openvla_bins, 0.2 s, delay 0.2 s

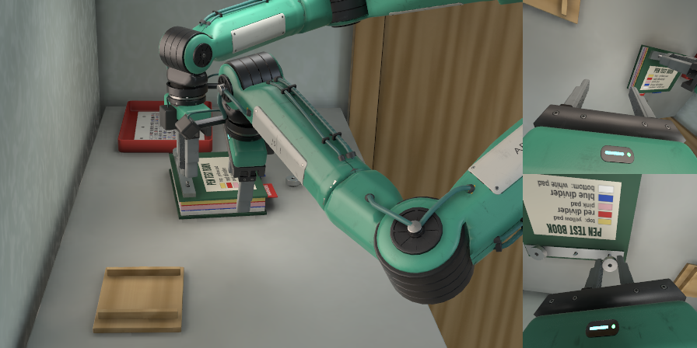R -129 -13 1522, -3 92 39, 42 36 -83, 27. L -35 17 1360, -10 70 70, -17 -71 69, 75. Base. Camera 668, 3 -92 -39

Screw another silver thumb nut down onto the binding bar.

128 129 128 128 128 128 44 128 128 128 128 128 128 174 128 128 128
